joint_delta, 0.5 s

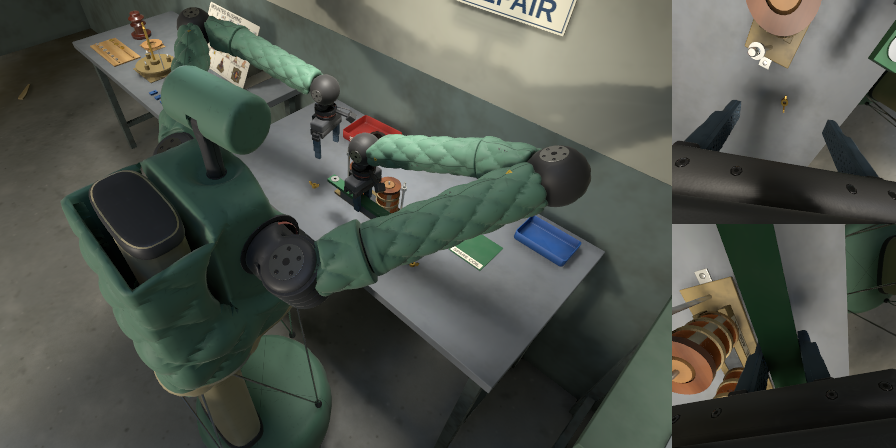R joints 115 33 -113 139 -83 69 9, 466 -43 147, 0 0 -100, -100 -2 0, 32. L joints 116 55 -111 136 100 -80 2, 532 193 198, 1 0 -100, -97 -25 -1, 94. Torso joints 600. Base. Camera -223 -705 1092, 45 51 -74, 74 -67 -1

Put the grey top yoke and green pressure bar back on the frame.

R511456540366578533405490 L432564425536366544551450 T501 B500500500
